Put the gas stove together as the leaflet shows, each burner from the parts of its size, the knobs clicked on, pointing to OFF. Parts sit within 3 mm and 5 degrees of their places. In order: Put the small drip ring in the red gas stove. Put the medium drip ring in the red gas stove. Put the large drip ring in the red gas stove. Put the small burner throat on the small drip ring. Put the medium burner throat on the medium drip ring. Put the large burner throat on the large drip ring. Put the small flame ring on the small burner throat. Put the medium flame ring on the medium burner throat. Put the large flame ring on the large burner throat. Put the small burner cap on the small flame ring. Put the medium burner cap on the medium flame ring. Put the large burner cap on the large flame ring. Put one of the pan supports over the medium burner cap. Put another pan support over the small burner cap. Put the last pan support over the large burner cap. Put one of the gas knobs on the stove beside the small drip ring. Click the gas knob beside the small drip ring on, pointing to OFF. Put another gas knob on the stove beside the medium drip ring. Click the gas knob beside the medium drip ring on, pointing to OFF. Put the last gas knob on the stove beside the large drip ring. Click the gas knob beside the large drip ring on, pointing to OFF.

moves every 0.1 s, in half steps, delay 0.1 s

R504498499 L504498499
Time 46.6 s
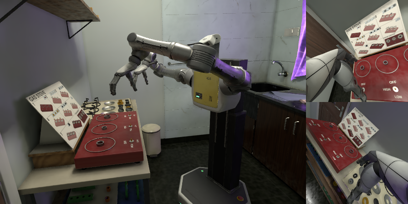C516 R473569602500600500414500449104t509490633i525612635m507613635r489613631e515556691 L460555488500600500586500551104t509510633i525388635m506387635r489387631e550515447

Ri499500500m500498500
Ri497500500m499479498r500489501
Ri494500500m498453484r499455493
Ri493500499m500441458r499437468
Rm501458454r500446443
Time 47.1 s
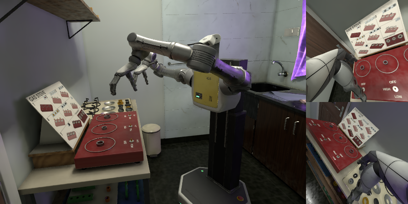C516 R473569602500600500414500449082t509490633i519612635m505565618r488569623e515556691 L460554488500600500586500551104t509510633i525388635m506387635r489387631e550515447

Rm502482466r501475449
Rr501494476
Rm500498493r501499493
Rm500500495r501500497
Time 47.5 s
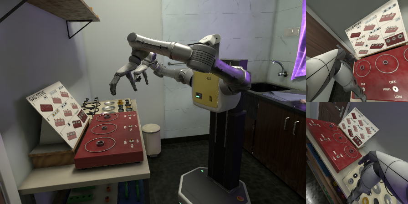C516 R473569602500600500414500449073t509490633i517612634m506547583r489543574e515556691 L460554488500600500586500551104t509510633i525388635m506387635r489387631e550515447

hold
Rr500501498 B501500501
B508498504
R502498499 B519496511
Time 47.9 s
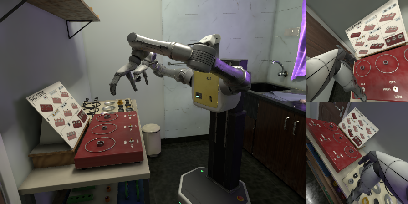C516 R473569602500600500414500448074t509490633i517612634m507547580r489544571e514556690 L460554488500600500586500552104t509510633i525388635m506387635r489387631e550515447

B528495516
B528495516
B519496509
hold
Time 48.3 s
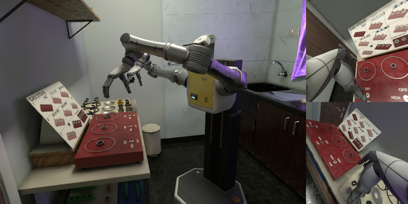C516 R459570592501600501416501445074t509490633i517612634m507547580r489544571e499556682 L451556477501600500584499555104t509510633i525388635m506387635r489387631e545515441

hold
hold
hold
hold
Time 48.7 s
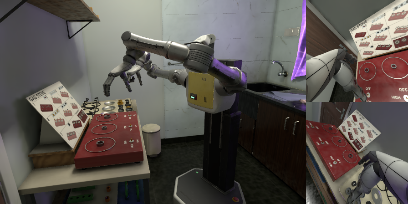C516 R462569593500600500416500445074t509490633i517612634m507547580r489544571e500556683 L454554479500600500584500555104t509510633i525388635m506387635r489387631e545515441

hold
hold
hold
hold
